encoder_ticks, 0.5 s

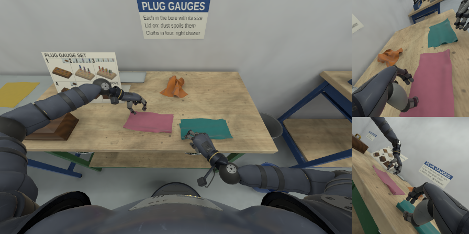R joints 24 56 -85 134 -52 -48 91, 367 -69 951, 53 34 -78, 66 42 63, 27, tips 15 26 124, 24 68 126, 6 68 125, -10 40 66, -21 39 59. L joints 67 53 -81 87 103 -51 -31, 550 214 959, -14 -8 -99, -56 83 1, 39, tips 15 -20 124, 24 -74 125, 7 -74 125, -10 -40 66, -22 -39 59. Torso joints 791. Base. Head 0 54. Camera 123 0 1493, 58 0 -81, 0 -100 0
2317,2690,1077,3569,1456,1501,3087,27,15,26,124,24,68,126,6,68,125,-10,40,66,-21,39,59,2808,2654,1127,3035,3223,1473,1699,39,15,-20,124,24,-74,125,7,-74,125,-10,-40,66,-22,-39,59,791,0,0,2048,2049,2667

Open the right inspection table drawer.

2151,2745,1007,3406,852,1388,3511,27,15,26,124,24,68,126,6,68,125,-10,40,66,-22,39,60,2799,2628,1137,3030,3264,1428,1535,43,15,-18,124,24,-76,125,7,-76,125,-10,-40,66,-21,-40,58,792,0,0,2048,2049,2667
